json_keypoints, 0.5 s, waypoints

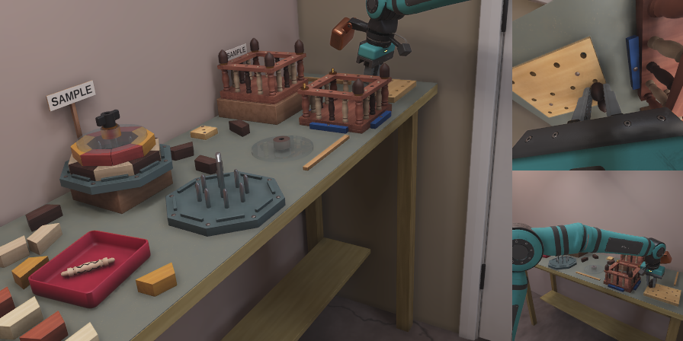R 834 -165 894, 23 4 -97, -18 98 0, 22. Camera -127 950 1324, 73 -55 -41, -63 -77 -9
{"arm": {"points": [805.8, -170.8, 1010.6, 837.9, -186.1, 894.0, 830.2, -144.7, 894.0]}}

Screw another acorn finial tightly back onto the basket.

{"arm": {"points": [806.1, -172.4, 1082.2, 836.8, -171.8, 965.8, 829.8, -153.1, 965.8]}}
